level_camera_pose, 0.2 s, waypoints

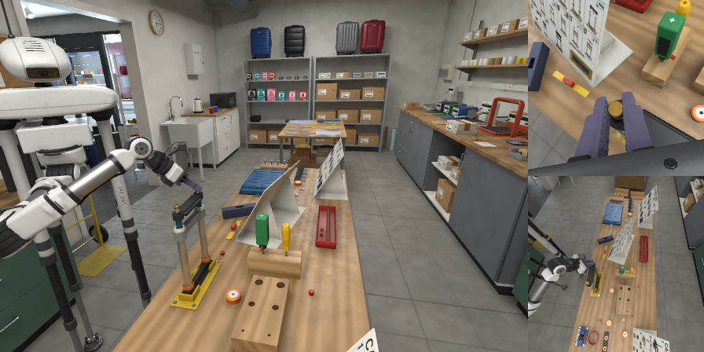R -235 351 851, 60 71 36, 52 0 -85, 14. Base. Camera 685, -1 35 94, 100 3 0
R441588463560571536552500415014 B500500500

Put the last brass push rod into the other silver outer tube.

R441588463560571537552500415044
